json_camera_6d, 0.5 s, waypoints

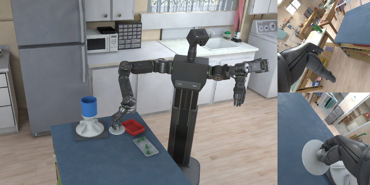R -148 238 1873, -6 88 47, -83 22 -51, 16, tips 13 25 104, 21 54 105, 5 53 105, -9 36 47, -18 35 43. L 584 49 1666, -4 89 45, 22 -43 87, 81, tips 13 10 103, 18 -89 104, 3 -90 105, -11 -90 102, -24 -88 86. Base. Camera 1202, 4 -89 -45
{"right": {"position": [-0.148, 0.238, 1.873], "rotation": [0.557, 0.419, -0.717, -0.829, 0.223, -0.514], "gripper": 0.016, "thumb": [0.013, 0.025, 0.104], "index": [0.021, 0.054, 0.105], "middle": [0.005, 0.053, 0.105], "ring": [-0.009, 0.036, 0.047], "little": [-0.018, 0.035, 0.043]}, "left": {"position": [0.584, 0.049, 1.666], "rotation": [-0.973, -0.138, 0.182, 0.225, -0.431, 0.874], "gripper": 0.081, "thumb": [0.013, 0.010, 0.103], "index": [0.018, -0.089, 0.104], "middle": [0.003, -0.090, 0.105], "ring": [-0.011, -0.090, 0.102], "little": [-0.024, -0.088, 0.086]}, "base": [0.000, 0.000, 0.000]}

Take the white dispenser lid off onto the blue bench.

{"right": {"position": [-0.097, 0.361, 1.889], "rotation": [0.558, 0.398, -0.728, -0.829, 0.220, -0.515], "gripper": 0.000, "thumb": [0.016, 0.049, 0.094], "index": [0.018, 0.040, 0.100], "middle": [0.005, 0.042, 0.100], "ring": [-0.009, 0.036, 0.047], "little": [-0.018, 0.035, 0.043]}, "left": {"position": [0.585, 0.049, 1.665], "rotation": [-0.973, -0.140, 0.182, 0.225, -0.431, 0.874], "gripper": 0.081, "thumb": [0.013, 0.010, 0.103], "index": [0.018, -0.089, 0.104], "middle": [0.003, -0.090, 0.105], "ring": [-0.011, -0.090, 0.102], "little": [-0.024, -0.088, 0.086]}, "base": [0.000, 0.000, 0.000]}
